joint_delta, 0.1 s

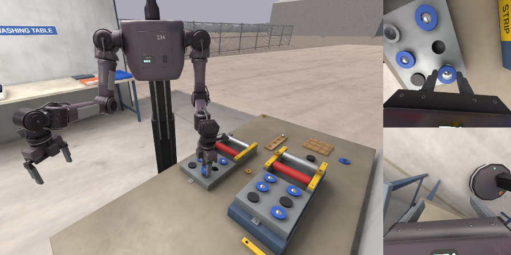R joints 14 8 17 91 13 -107 81, 490 -394 166, 0 0 -100, -93 38 0, 110. L joints 4 1 -8 91 14 -94 95, 471 192 75, 0 0 -100, 98 19 0, 46. Torso joints 915. Base. Camera 1063 45 619, -87 12 -48, 14 99 0

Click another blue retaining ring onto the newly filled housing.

L499495503479500522497490 B500500500
